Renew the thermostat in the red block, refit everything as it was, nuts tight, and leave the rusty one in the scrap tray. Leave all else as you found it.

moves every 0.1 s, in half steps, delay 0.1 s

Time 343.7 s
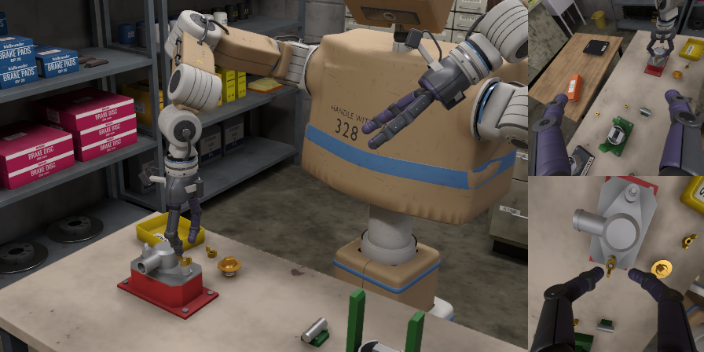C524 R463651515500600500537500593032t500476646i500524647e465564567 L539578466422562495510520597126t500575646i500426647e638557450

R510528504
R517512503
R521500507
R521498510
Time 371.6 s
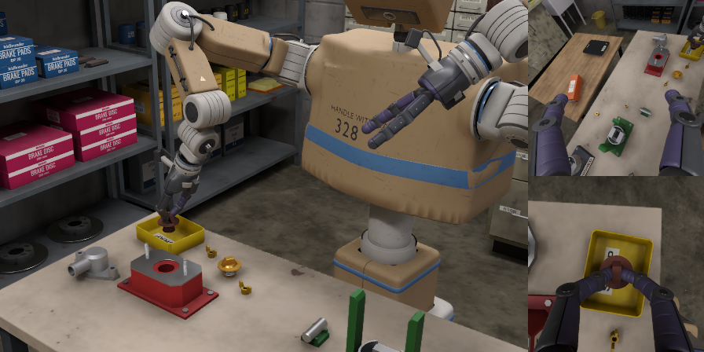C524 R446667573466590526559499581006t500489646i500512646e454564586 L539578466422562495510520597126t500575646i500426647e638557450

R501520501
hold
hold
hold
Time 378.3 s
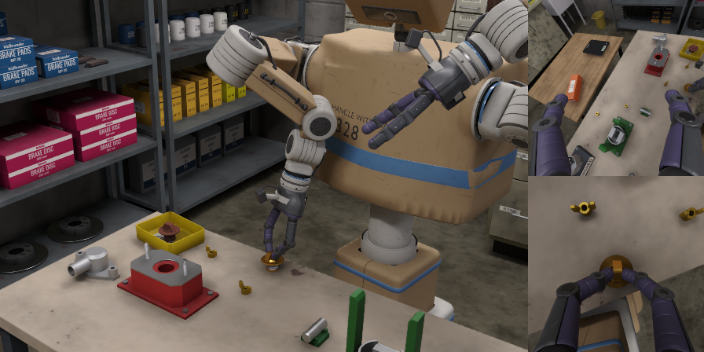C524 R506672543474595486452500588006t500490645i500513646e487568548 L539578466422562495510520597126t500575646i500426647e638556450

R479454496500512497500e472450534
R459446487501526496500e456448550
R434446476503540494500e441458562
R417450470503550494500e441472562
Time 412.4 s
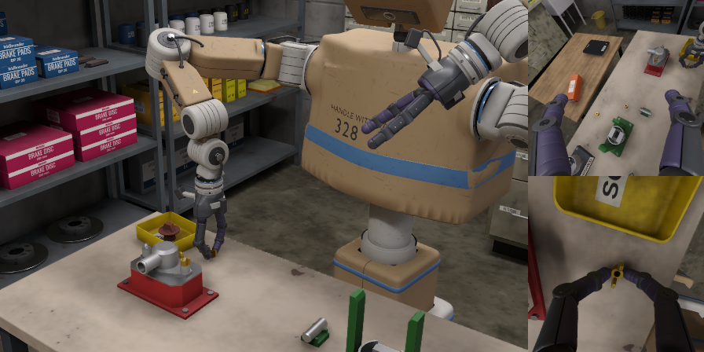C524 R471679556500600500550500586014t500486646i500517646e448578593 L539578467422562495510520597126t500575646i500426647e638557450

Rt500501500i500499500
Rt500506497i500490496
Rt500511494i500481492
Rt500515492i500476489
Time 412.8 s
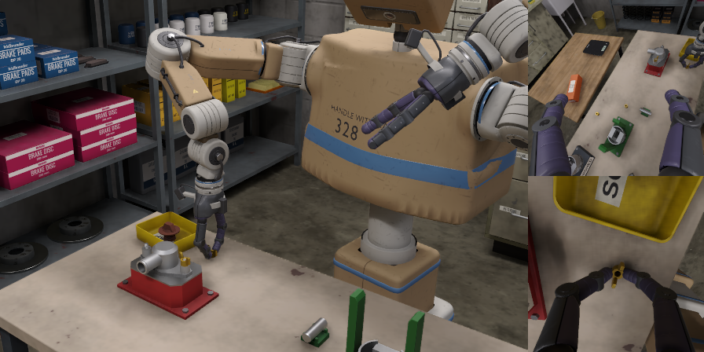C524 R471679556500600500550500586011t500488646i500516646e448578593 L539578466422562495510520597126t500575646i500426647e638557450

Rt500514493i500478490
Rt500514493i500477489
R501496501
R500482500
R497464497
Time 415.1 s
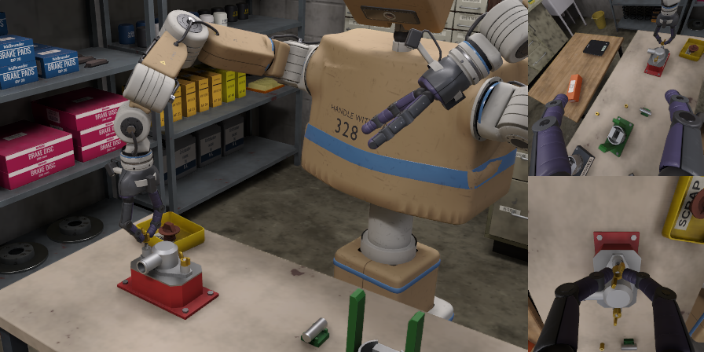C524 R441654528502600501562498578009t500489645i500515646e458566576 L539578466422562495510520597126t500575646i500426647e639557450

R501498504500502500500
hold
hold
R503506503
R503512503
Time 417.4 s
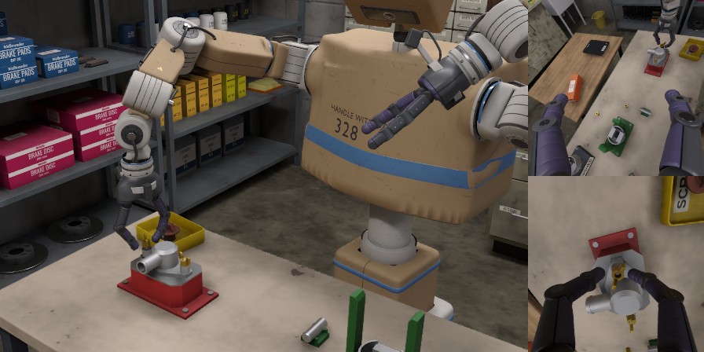C524 R441657528502600500580498560032t500476646i500524646e457569577 L539578466422562495510520597126t500575646i500426647e638557450

hold
R506486520499500501500i500499500
R510478538500500503500
R518482547500500503500
R527492541
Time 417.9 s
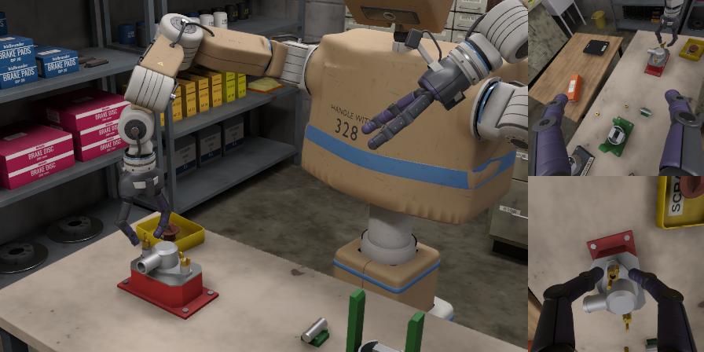C524 R441655531501600500580500560032t500475646i500524647e455567581 L539578466422562495510520597126t500575646i500426647e639557450

R538498524
R544498504
R537498480t500502500
R523498463
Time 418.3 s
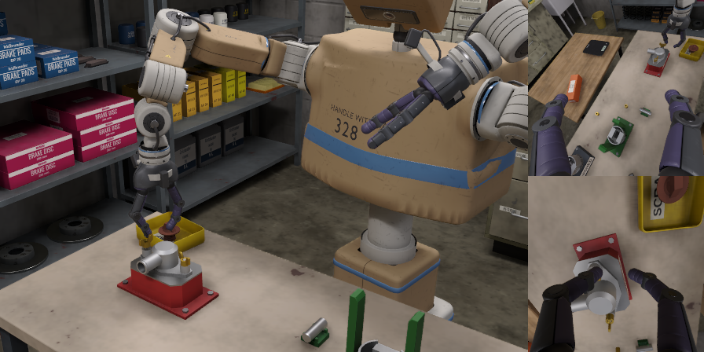C524 R448654536500600500580500560034t500474646i500524647e453566587 L539578467422562495510520597126t500575646i500426647e639557450

R500498458
R480498463
R463498483t500499500
R458498506
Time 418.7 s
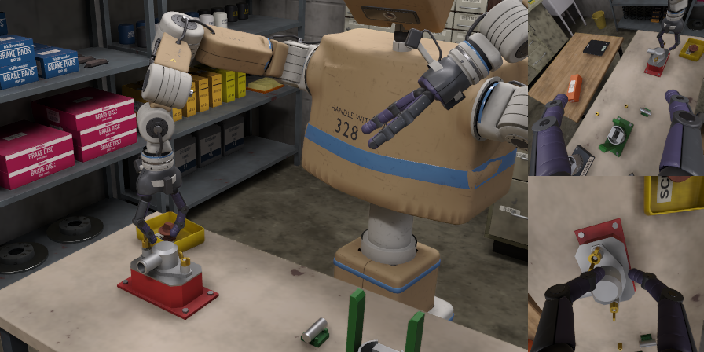C524 R449654529500600501580499560030t500477646i500524647e456567579 L539578466422562495510520597126t500575646i500426647e638557450

R465498530
R482498544t500498500
R504498547t500498500
R525498537
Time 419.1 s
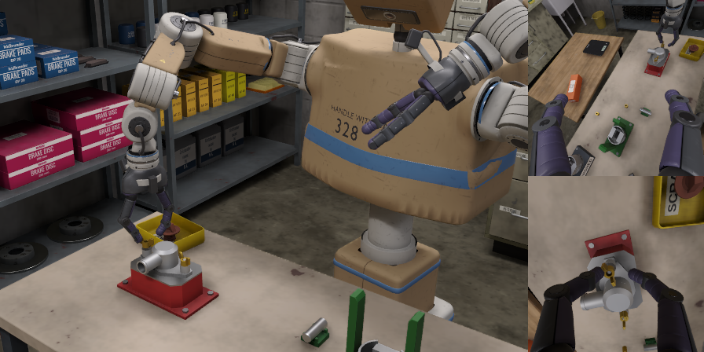C524 R442654532500600500580500560032t500475646i500524647e454567582 L539578466422562495510520597126t500575646i500426647e638557450

R540498520
R544498499
R535498476t500502500e513494470
R521500462t500503500
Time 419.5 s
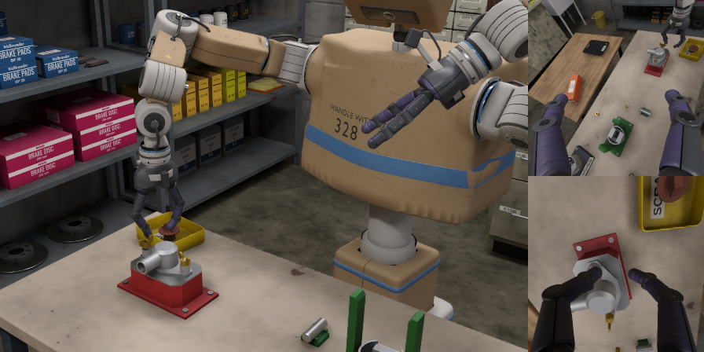C524 R448655536500600500580500560034t500473646i500524647e453567587 L539578467422562495510520597126t500575646i500426647e639557450

R496498459
R476498467
R460498489t500499500
R458500511
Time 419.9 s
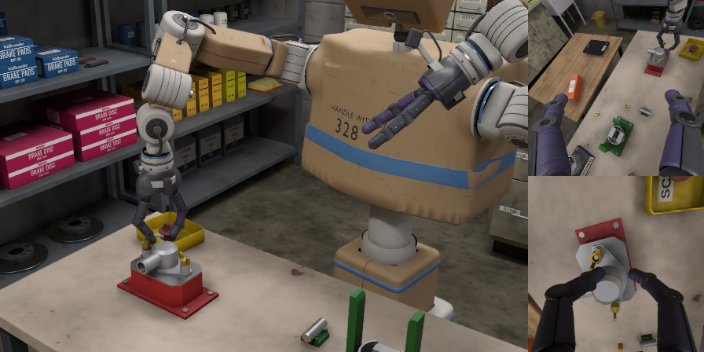C524 R448655528500600500580499560030t500478646i500524647e456567579 L539578466422562495510520597126t500575646i500426647e638557450

R467498533t500498500
R486498545t500497500
R509498545
R530498535
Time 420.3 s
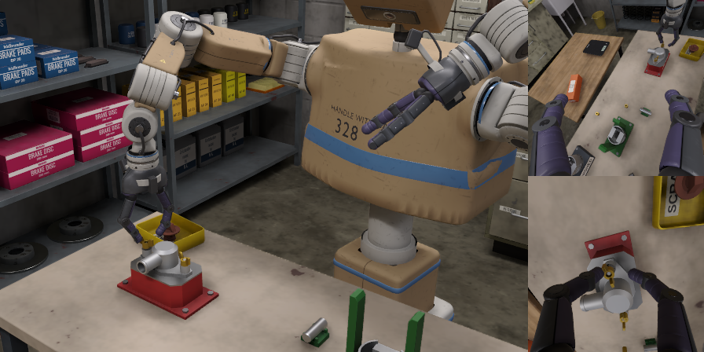C524 R442655532500600500580500560033t500475646i500524647e454567583 L539578466422562495510520597126t500575646i500426647e638557450

R541498516
R544498493t500502500
R533498470
R516498459t500503500
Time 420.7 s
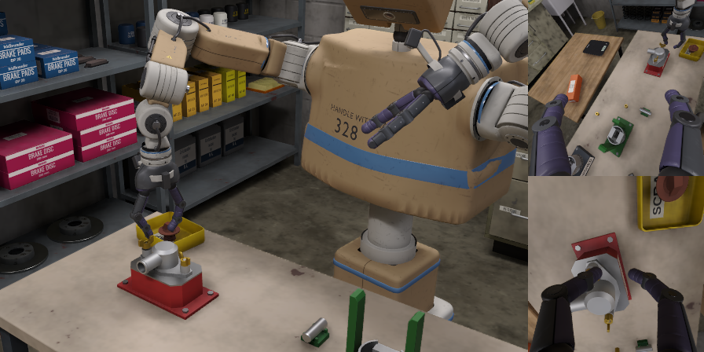C524 R448655536500600500580500560034t500473646i500524647e453567587 L539578467422562495510520597126t500575646i500426647e639557450

R491498460
R470498470
R459498493
R459498516t500498501
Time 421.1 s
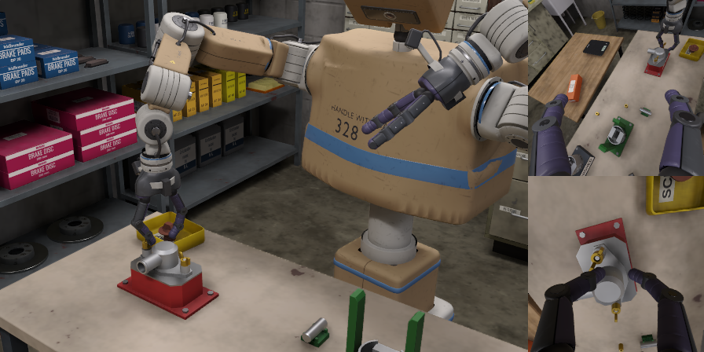C524 R448655528500600501580499560030t500478646i500524647e456567579 L539578466422562495510520597126t500575646i500426647e638557450

R472498537t500497501
R492498545
R514498545t500498500
R533498533
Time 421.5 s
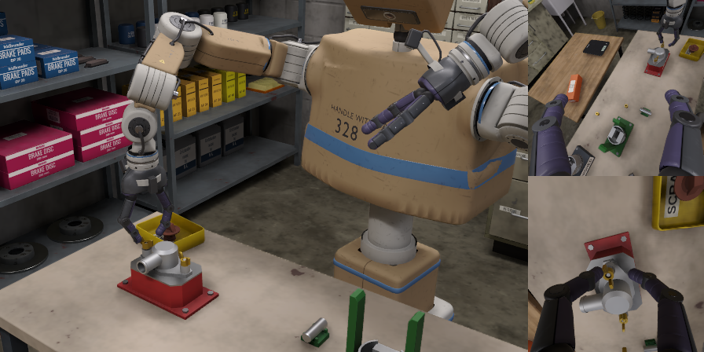C524 R442655533500600500580500560033t500475647i500524647e454567583 L539578466422562495510520597126t500575646i500426647e639557450

R544498510t500501499
R542500489
R530500467t500503499
R510498459t500503499
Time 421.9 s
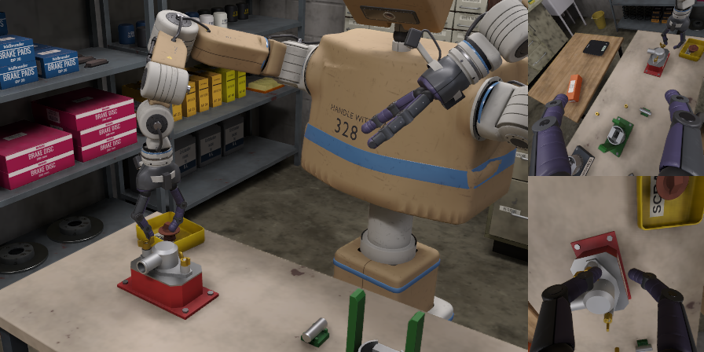C524 R449655536500600500580500560034t500473646i500524647e453567586 L539578467422562495510520597126t500575646i500426647e639557450

R484496462
R466498475
R459500499t500499501
R460498520t500498501
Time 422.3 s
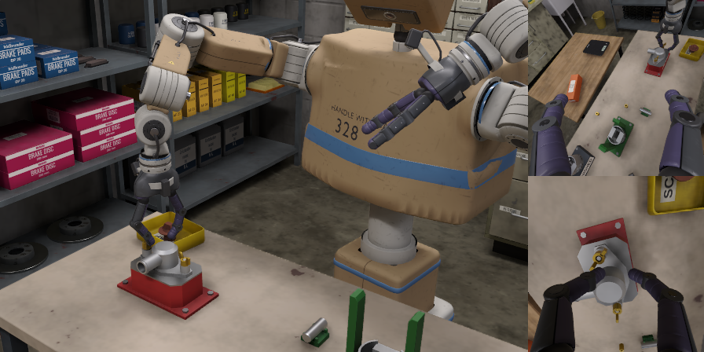C524 R447655528500600501580499560030t500478645i500524647e456568578 L539578466422562495510520597126t500575646i500426647e638557450

R475498540e489494528
R494498548t500497501
R520498542
R537498528
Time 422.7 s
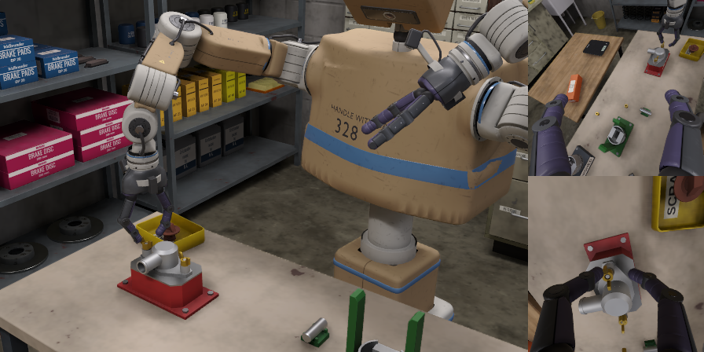C524 R442655533500600500580500560033t500475646i500524647e454567584 L539578466422562495510520597126t500575646i500426647e639557450

R544498504
R541498482t500502500
R525498463t500503500
R506498458t500503499
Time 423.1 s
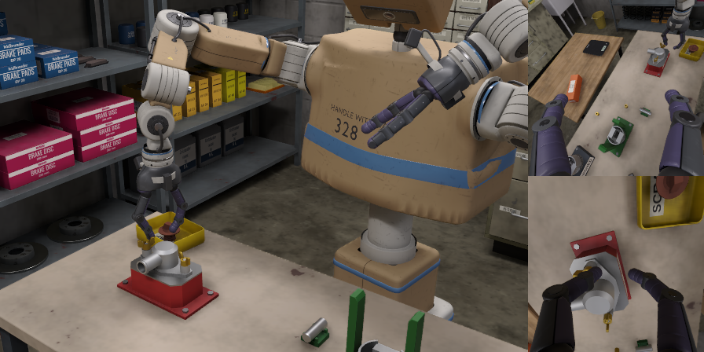C524 R449656535500600500580500560034t500474647i500524647e453567586 L539578467422562495510520597126t500575646i500426647e638557450

R482498465
R465498482
R462498499t500498500
R469500514t500497501
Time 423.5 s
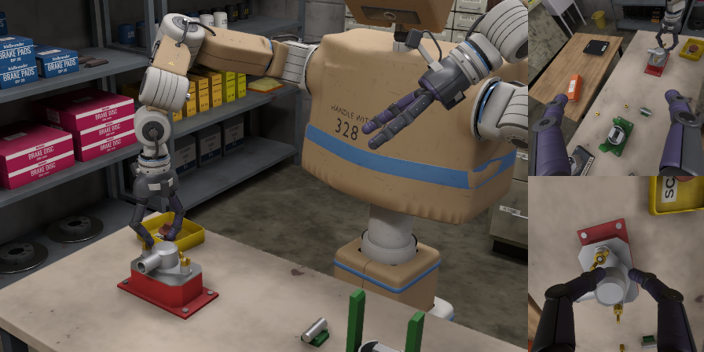C524 R447656528500600501580499560029t500478645i500524647e456568578 L539578466422562495510520597126t500575646i500426647e638557450

R480498520t500497501
R490498518t500497501
hold
hold
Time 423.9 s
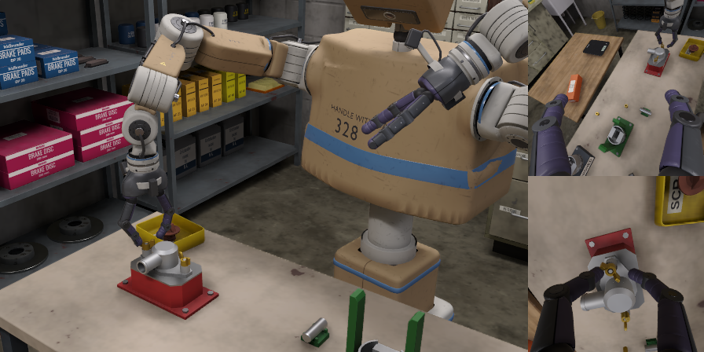C524 R442656530500600500580500560032t500475646i500524647e455568580 L539578466422562495510520597126t500575646i500426647e639557450

R501498504
hold
hold
R501498507
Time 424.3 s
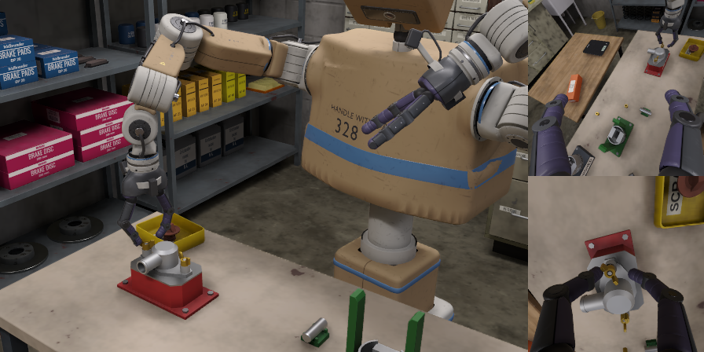C524 R442656530500600500580500560033t500474646i500524647e455568580 L539578466422562495510520597126t500575646i500426647e639557450

R501498513
R501500516t500501500
R503500517t500501499
R504498516
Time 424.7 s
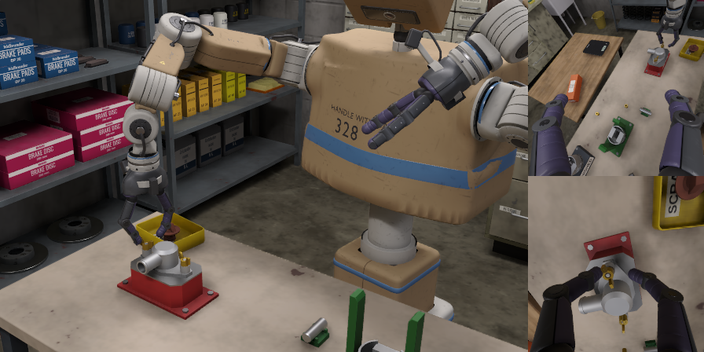C524 R442656532500600500580500560034t500474646i500524647e454568582 L539578466422562495510520597126t500575646i500426647e639557450

R504498516t500502499
R506498514
R507498516t500505499
R508498514
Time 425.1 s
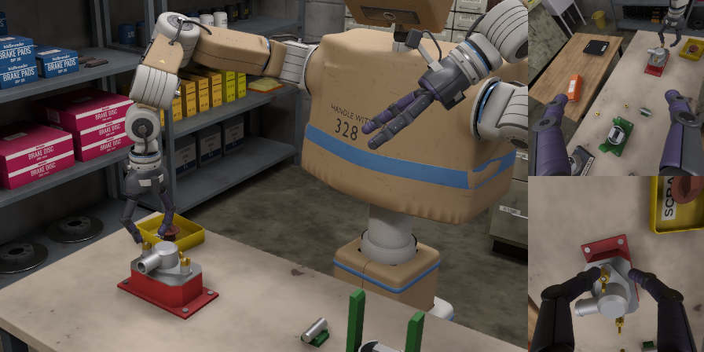C524 R443656534500600500580500560036t500472646i500524647e453568584 L539578466422562495510520597126t500575646i500426647e639557450

R511498514t500507499
R513498513t500508499
R516498513t500510498
R517500511t500512498
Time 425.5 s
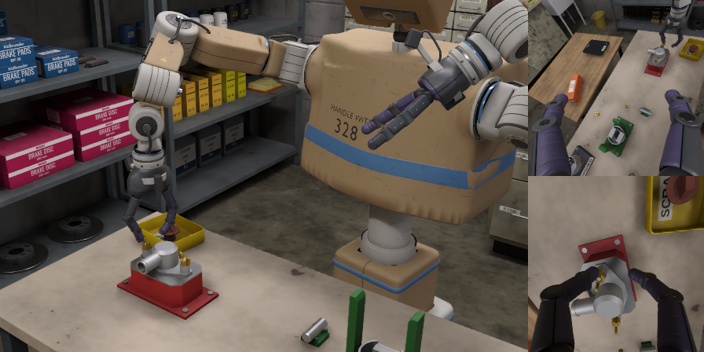C524 R444656535500600500580501560038t500469647i500524647e453567586 L539578466422562495510520597126t500575646i500426647e639557450

R518500510t500514497
R520500506t500517496
R521500504t500519496
R524500501t500521495
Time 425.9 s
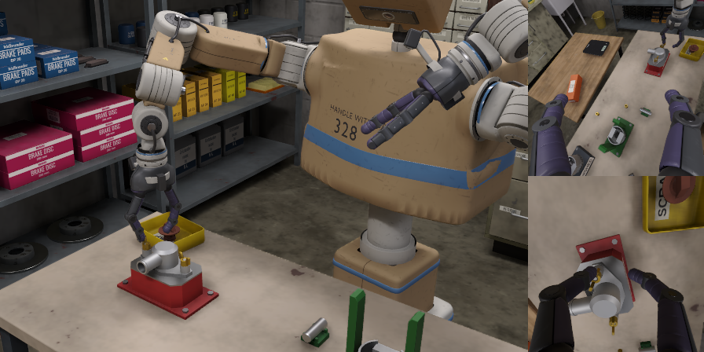C524 R445656536499600499580501560041t500466648i500524647e452567587 L539578466422562495510520597126t500575646i500426647e639557450

R527500499t500523494
R503496503500500500500t500525493
R500496503t500527493
Rt500526492
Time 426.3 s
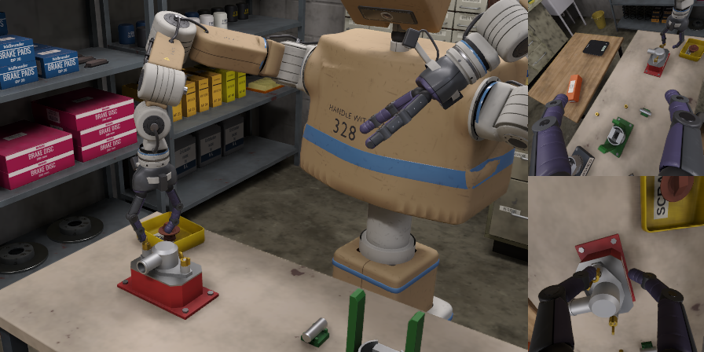C524 R445656536498600499581502559040t500468647i500524647e452567587 L539578467422563495510520597126t500575646i500426647e639557450

Rt500524492
hold
Rt500524491
R510492504t500513494i500511500
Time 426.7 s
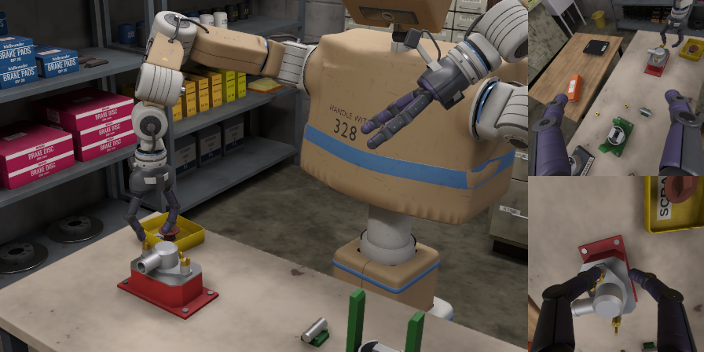C524 R444656535498600499581502559035t500473647i500524647e452567587 L539578466422562495510520597126t500575646i500426647e639557450

R501480504t500503496i500519500
R497466503t500500496
R499456501499498501500t500496498e511470497
R500456503496492504500t500485502e511462508
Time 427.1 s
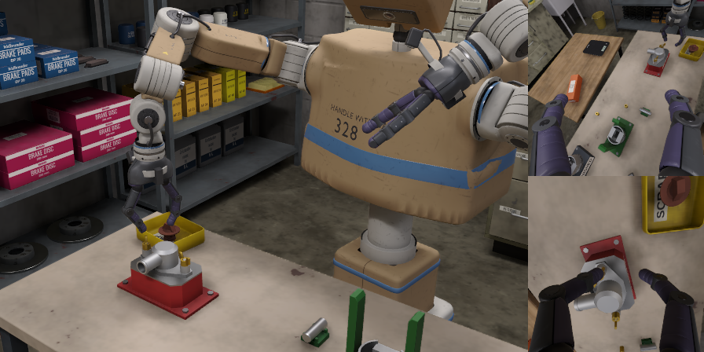C524 R444651536499600499581502559050t500474643i500540647e453566587 L540578467422562495510520597126t500575646i500426647e639557450

R503456508490482510500t500485503
R511452514482470518500t500488502
R520444523476458527500t500494501
R525440525475454531500
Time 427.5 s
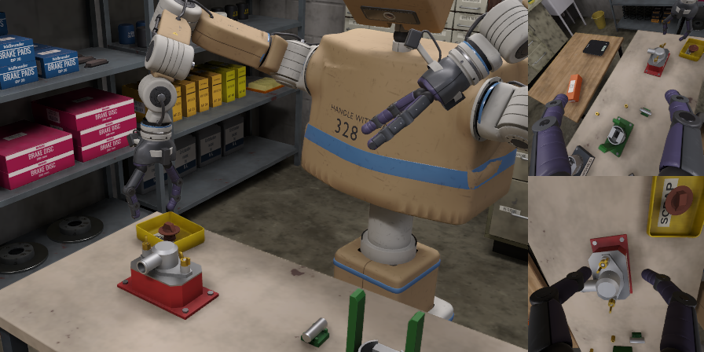C524 R445642537490599489570515570068t500458646i500543647e453558595 L539578466422562495510520597126t500575646i500426647e638557450

R523444525476456533500
R518458518482464527500
R513470513489474520500
R508480508493486513500
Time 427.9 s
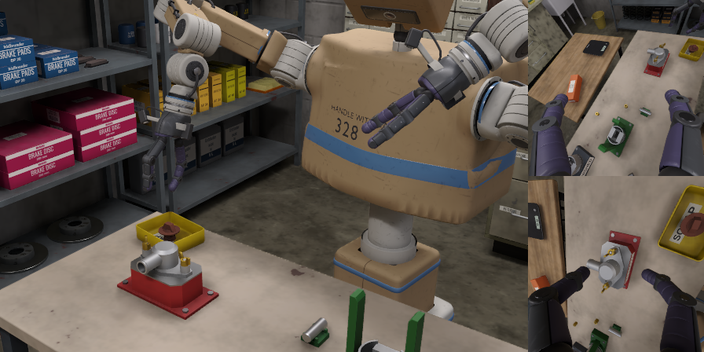C524 R448632541476592468541539582070t500457646i500543647e453555612 L539578467422562495510520597126t500575646i500426647e638557450

R506490506497494506500
R503496503
hold
hold
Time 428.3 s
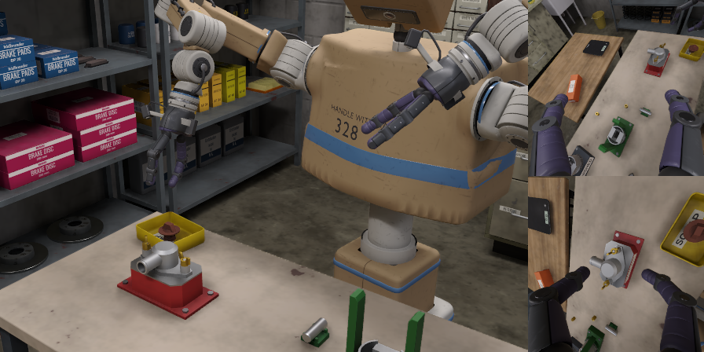C524 R449630542474590465536543583070t500457646i500543647e453554616 L539578467422562495510520597126t500575646i500426647e638557450

hold
hold
hold
hold
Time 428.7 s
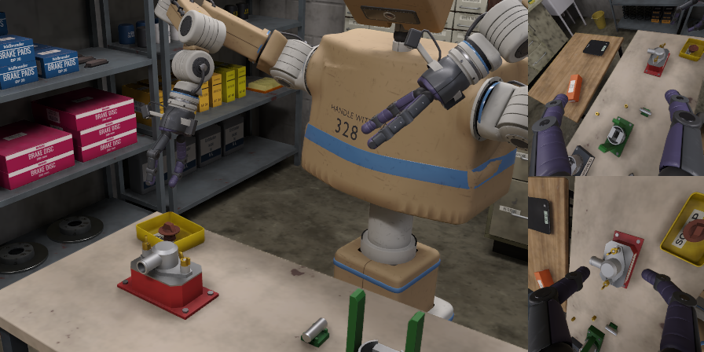C524 R449630542474590465536542583070t500457646i500543647e453554616 L539578467422562495510520597126t500575646i500426647e638557450

hold
hold
hold
hold
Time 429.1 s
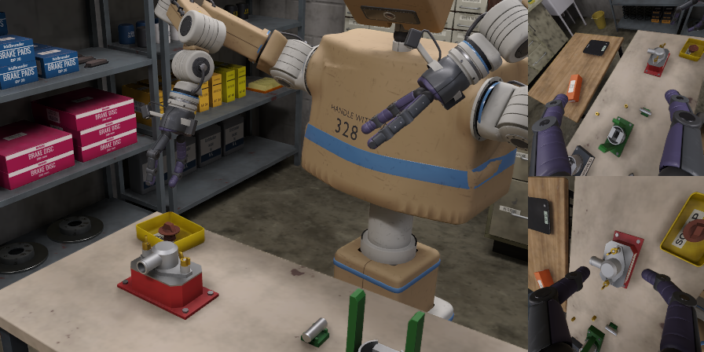C524 R449630542474590465536542583070t500457646i500543647e453554616 L539578467422562495510520597126t500575646i500426647e638557450

done
